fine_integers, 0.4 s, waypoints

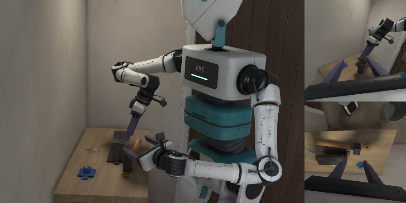R 333 -224 911, 24 -23 -94, 67 74 -1, 64. L 423 2 966, -2 -99 -10, -94 -1 34, 88. Base. Camera 1114 1181 1533, -52 -81 -28, -85 53 4
33311,-22438,91072,10147,26330,-1865,6420,42340,203,96604,14251,-10250,8958,8800,0,0,0

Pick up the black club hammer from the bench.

33401,-22321,84807,10138,26212,-1820,6420,41404,-2661,95097,15025,-7651,6939,5996,-5,5,-1
